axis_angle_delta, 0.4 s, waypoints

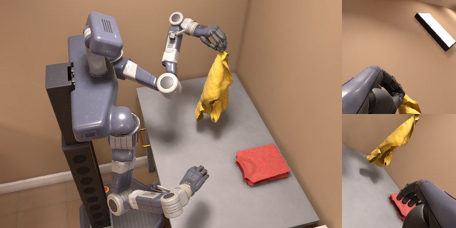R 328 -331 1003, 33 33 -88, 62 62 47, 59, tips 15 10 124, 21 84 126, 4 84 125, -13 84 121, -28 87 110. L 538 62 1322, 49 -62 -62, -38 48 -79, 0, tips 15 -52 120, 20 -57 125, 3 -57 125, -13 -52 122, -27 -55 109. Base. Camera 62 -1030 2180, 16 67 -73, 97 -23 0

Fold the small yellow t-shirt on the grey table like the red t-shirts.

right position: 0.0 0.0 0.0; gripper: 5.9; thumb: 0.0 0.0 0.0; index: 0.0 0.0 0.0; middle: 0.0 0.0 0.0; ring: 0.0 0.0 0.0; little: 0.0 0.0 0.0
left position: -0.1 -0.1 0.0; rotation: 0.08 0.07 -0.99 0.4; thumb: 0.3 -1.5 -0.8; index: 0.0 1.5 -0.6; middle: 0.1 0.7 -0.3; ring: 0.0 0.0 0.0; little: 0.0 -0.1 0.0
